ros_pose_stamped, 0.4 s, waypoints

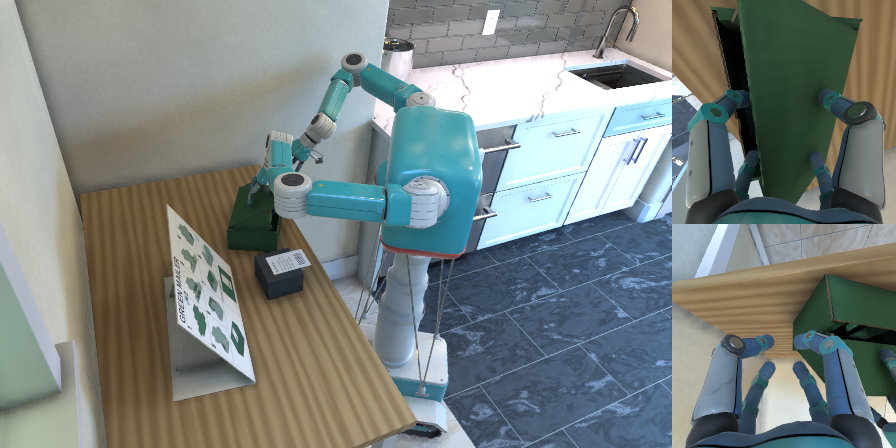R 494 -161 927, 62 22 -76, 24 87 44, 34, tips 0 -24 123, 23 0 123, 0 24 123, -23 0 123. L 508 30 924, 23 3 -97, 58 80 16, 93, tips 0 54 123, 52 0 124, 0 -53 124, -55 0 123. Base. Camera 161 1305 1870, 7 -78 -62, -99 -14 7
right_pose: {position: {x: 0.4945, y: -0.1615, z: 0.9272}, orientation: {x: 0.187, y: 0.918, z: 0.178, w: 0.300}}
right_gripper: {position: 0.0340}
right_thumb: {thumb_x: 0.0000, thumb_y: -0.0236, thumb_z: 0.1229}
right_index: {index_x: 0.0234, index_y: 0.0000, index_z: 0.1232}
right_middle: {middle_x: 0.0000, middle_y: 0.0238, middle_z: 0.1234}
right_ring: {ring_x: -0.0235, ring_y: 0.0000, ring_z: 0.1227}
left_pose: {position: {x: 0.5080, y: 0.0295, z: 0.9236}, orientation: {x: 0.316, y: 0.942, z: 0.053, w: 0.104}}
left_gripper: {position: 0.0934}
left_thumb: {thumb_x: 0.0000, thumb_y: 0.0540, thumb_z: 0.1231}
left_index: {index_x: 0.0524, index_y: 0.0000, index_z: 0.1235}
left_middle: {middle_x: 0.0000, middle_y: -0.0528, middle_z: 0.1235}
left_ring: {ring_x: -0.0552, ring_y: 0.0000, ring_z: 0.1233}
base: {forward: 0.0000, left: 0.0000, turn_left: 0.000}

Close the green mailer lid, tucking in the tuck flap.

right_pose: {position: {x: 0.4948, y: -0.1613, z: 0.9270}, orientation: {x: 0.187, y: 0.919, z: 0.178, w: 0.299}}
right_gripper: {position: 0.0345}
right_thumb: {thumb_x: 0.0000, thumb_y: -0.0238, thumb_z: 0.1237}
right_index: {index_x: 0.0237, index_y: 0.0000, index_z: 0.1233}
right_middle: {middle_x: 0.0000, middle_y: 0.0237, middle_z: 0.1234}
right_ring: {ring_x: -0.0236, ring_y: 0.0000, ring_z: 0.1227}
left_pose: {position: {x: 0.4933, y: 0.0284, z: 0.9073}, orientation: {x: 0.315, y: 0.940, z: 0.063, w: 0.114}}
left_gripper: {position: 0.0808}
left_thumb: {thumb_x: 0.0000, thumb_y: 0.0469, thumb_z: 0.1233}
left_index: {index_x: 0.0431, index_y: 0.0000, index_z: 0.1230}
left_middle: {middle_x: 0.0000, middle_y: -0.0437, middle_z: 0.1230}
left_ring: {ring_x: -0.0435, ring_y: 0.0000, ring_z: 0.1234}
base: {forward: 0.0001, left: 0.0000, turn_left: 0.000}
